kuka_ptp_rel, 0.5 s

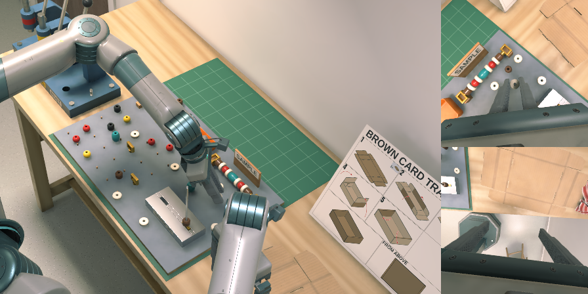R joints 111 74 -88 116 -74 107 -135, 464 -440 272, 0 0 -100, 0 -100 0, 128. L joints 95 12 -106 93 -105 59 52, 668 -76 61, 31 -22 -92, -58 -82 0, 23. Torso joints 674. Base. Camera -8 -986 1480, 40 54 -74, 84 -54 5

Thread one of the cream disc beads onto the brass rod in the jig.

R: PTP_REL {A1 0.01, A2 -0.04, A3 0.01, A4 -0.07, A5 0.02, A6 0.03, A7 -0.02}
L: PTP_REL {A1 8.93, A2 0.57, A3 5.60, A4 5.58, A5 8.16, A6 6.90, A7 2.34}
L: GRIP(0.3)
